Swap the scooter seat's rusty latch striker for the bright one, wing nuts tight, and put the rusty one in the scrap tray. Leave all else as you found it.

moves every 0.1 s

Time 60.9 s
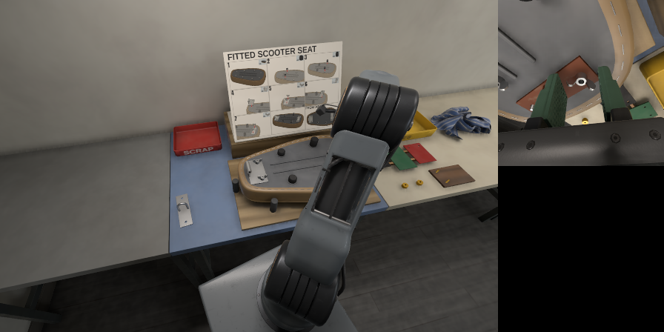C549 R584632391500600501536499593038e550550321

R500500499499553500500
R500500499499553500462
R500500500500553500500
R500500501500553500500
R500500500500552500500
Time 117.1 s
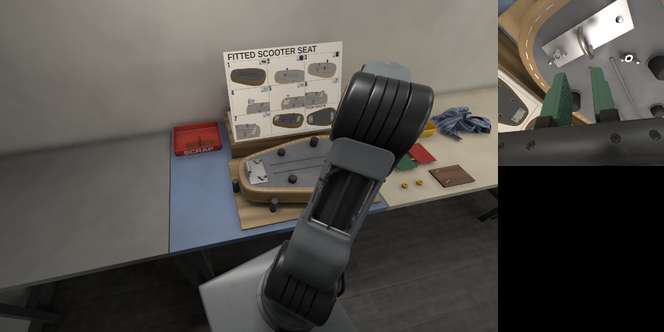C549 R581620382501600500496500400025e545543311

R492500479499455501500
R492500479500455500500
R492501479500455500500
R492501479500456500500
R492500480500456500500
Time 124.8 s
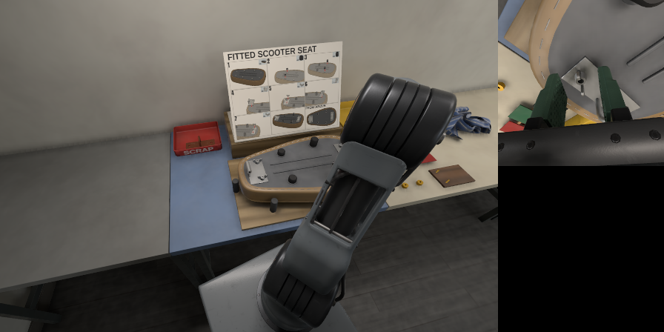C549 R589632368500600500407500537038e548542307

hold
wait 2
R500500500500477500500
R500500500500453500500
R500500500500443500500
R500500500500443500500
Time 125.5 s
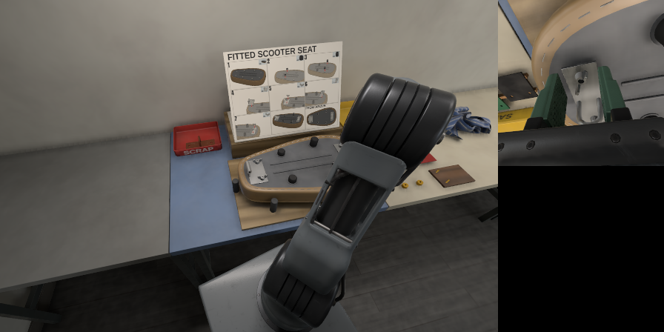C549 R589632368500600500403500474038e548542307

R500500500501444501500
R500500500501444501500
R500500500500443500500
R500500500500443500500
R500500500500444500500
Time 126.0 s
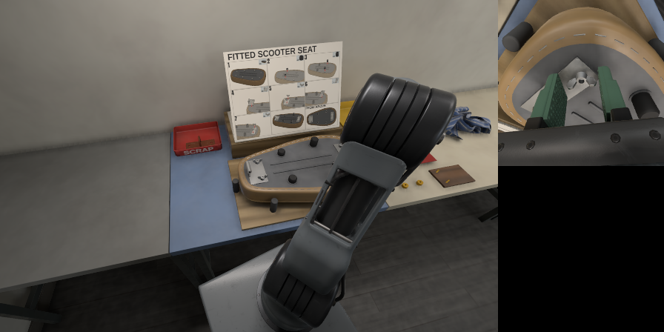C549 R589632369500600500464500407038e548542307

R500500500500444500500
R500500500500444501500
R500500500500443501500
R500500500500443500500
R500500500500444500500
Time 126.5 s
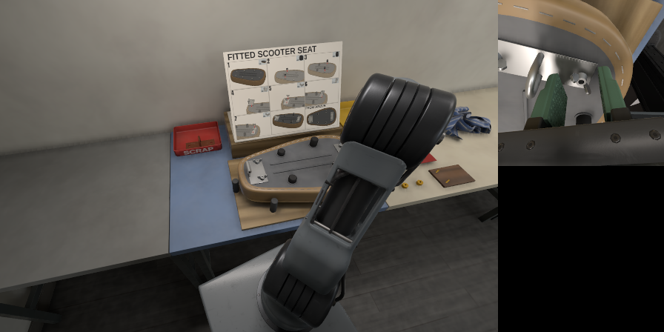C549 R589632369500600500570500429038e548542307

R500500500500443500500
R500500500500443501500
R500500500500443501500
R500500500501443500500
R500500500501444500500
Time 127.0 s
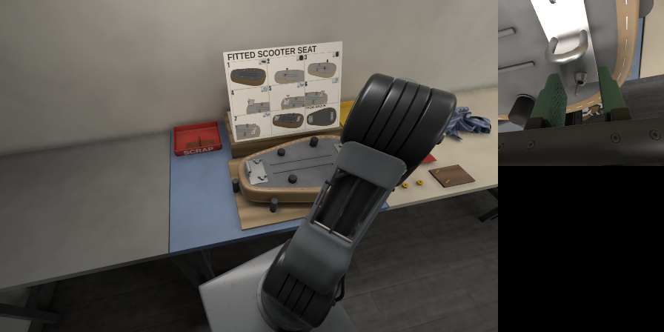C549 R589632368500600500597500526038e548542307

R500500500500444500500
R500500500500444500500
R500500500500444500500
R500500500500443500500
R500500500500443501462
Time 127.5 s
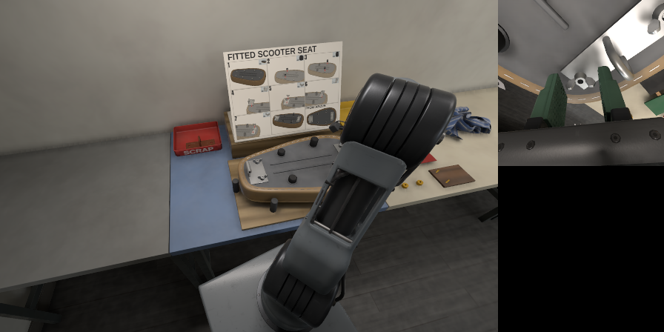C549 R589632369500600500526500597038e548542307

R500500500500443501500
R500500500501444500500
R500500500501444500500
R500500500500447500500
R500500500500466500500
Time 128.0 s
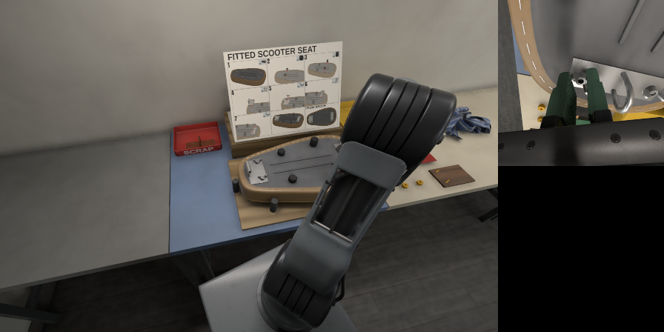C549 R589632369500600500434500575011e548542307

R500500500500491500500
R500500500500521500500
R500500500500545500500
R500500500500556500500
R500500500500557500500
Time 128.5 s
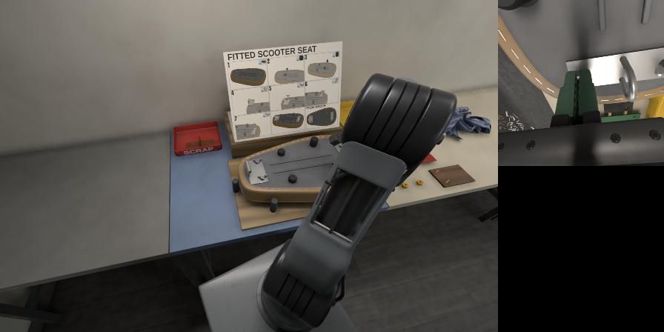C549 R589632368500600500488500599002e548542307

R500500500500557500500
R500500500499556500500
R500500500499557500500
R500500501499557500500
R500500501500556499500
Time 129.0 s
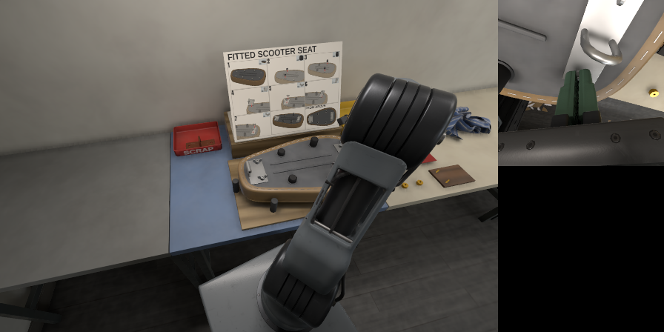C549 R589633368499600500580501560002e548542307

R500500501500557499500
R500500501499557499500
R500500501499557500500
R500500501499556500500
R500500501499556500500
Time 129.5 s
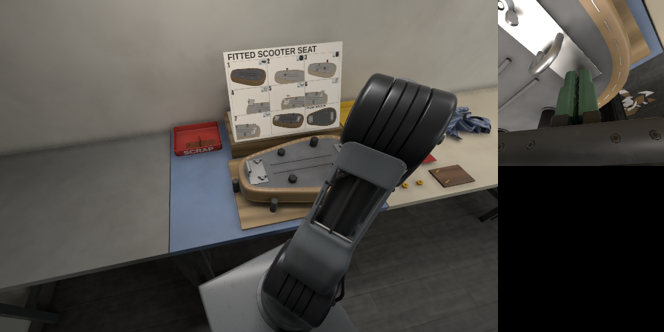C549 R589633368500600500592500461002e548542307

R500500501499557500500
R501500501499557500500
R501500501499557500500
R501500501500556500500
R501500501500557500500
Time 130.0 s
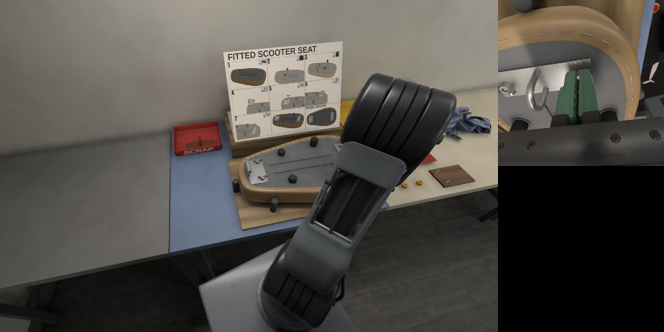C549 R589633368500600500513500401002e548542307

R501500501500557500500
R501500500500557500500
R501500500500556500500
R501500500500557500500
R501500500500557500500
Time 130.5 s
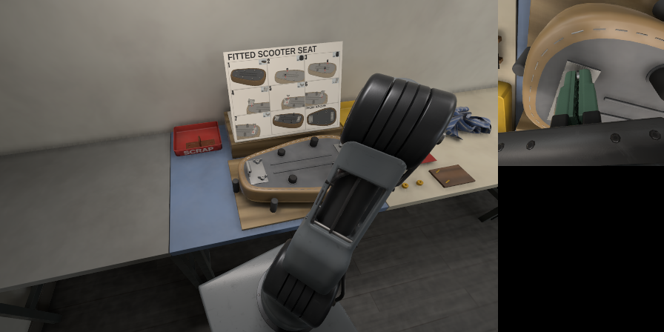C549 R589633368500600500421500439002e548542307

R500500500499557500500
R500500500499557499500
R500500500499557499500
R500500500499552499536
R500500500499533500500
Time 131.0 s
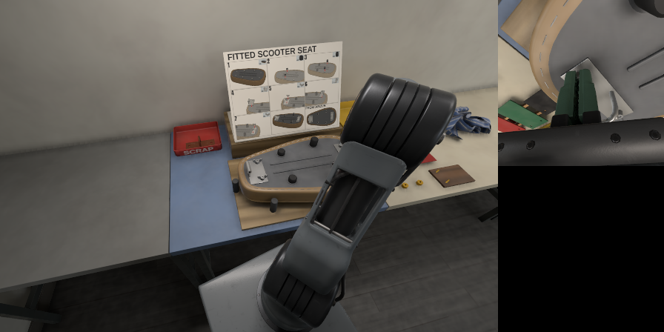C549 R589633369500600500404500526002e548542307

R500500500499513500500
hold
hold
hold
hold
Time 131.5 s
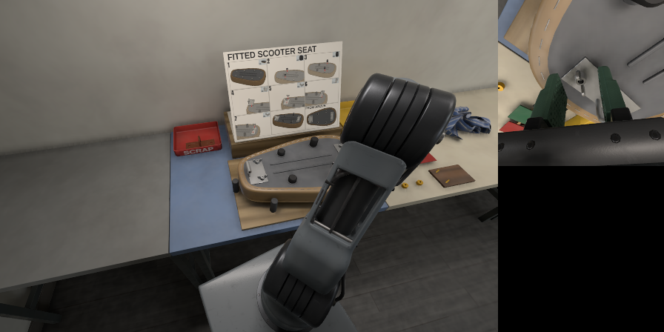C549 R589633369500600499407500537038e548542307

hold
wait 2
R500500499501477500500
R500500499501453500500
R500500500500444500500
R500500501500444500500
